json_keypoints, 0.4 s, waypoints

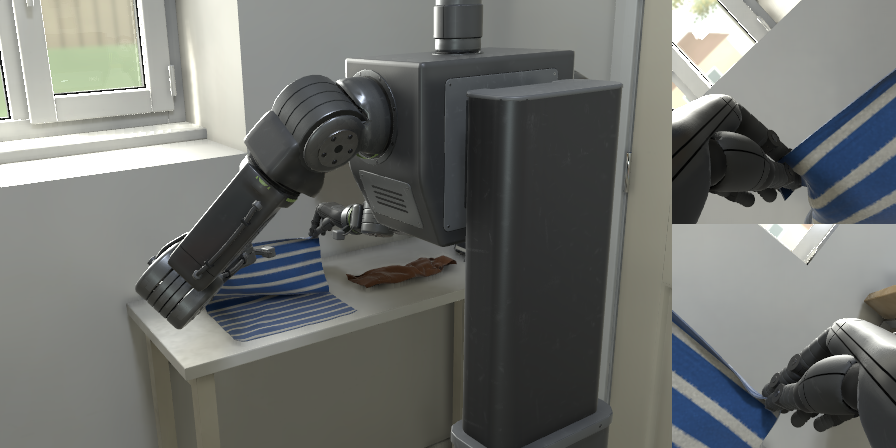R 627 -100 942, 64 14 -75, 75 6 65, 0, tips 13 39 105, 19 43 106, 3 42 106, -11 38 102, -23 39 91. L 628 138 942, 65 -9 -76, -75 11 -65, 0, tips 11 -38 105, 19 -43 106, 2 -40 106, -10 -38 102, -24 -40 92. Base. Camera -701 672 1420, 81 -51 -29, -54 -84 -3
{"right": {"points": [549.9, -116.8, 1032.5, 619.3, -100.7, 935.4, 634.4, -99.5, 948.5], "thumb": [13.1, 38.9, 104.8], "index": [19.2, 43.3, 105.9], "middle": [3.4, 41.8, 105.5], "ring": [-10.6, 37.8, 102.4], "little": [-23.4, 39.4, 91.3]}, "left": {"points": [550.5, 148.6, 1033.3, 620.5, 139.0, 935.8, 635.5, 136.8, 948.9], "thumb": [11.3, -38.1, 104.9], "index": [19.1, -43.3, 105.9], "middle": [1.7, -39.7, 106.3], "ring": [-10.1, -38.3, 101.7], "little": [-23.6, -40.2, 92.2]}, "base": [0.0, 0.0, 0.000]}

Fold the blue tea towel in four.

{"right": {"points": [568.1, -117.0, 1042.1, 637.8, -101.1, 945.2, 652.9, -99.9, 958.3], "thumb": [15.4, 63.6, 93.9], "index": [16.3, 29.5, 100.0], "middle": [3.8, 36.4, 102.4], "little": [-23.4, 39.3, 91.3]}, "left": {"points": [568.6, 149.1, 1042.2, 639.2, 139.4, 945.1, 654.1, 137.2, 958.2], "thumb": [15.6, -62.2, 94.9], "index": [16.1, -28.7, 99.9], "middle": [3.9, -32.3, 102.2], "ring": [-10.0, -39.1, 102.6], "little": [-23.5, -40.2, 92.2]}, "base": [0.3, 0.3, 0.000]}
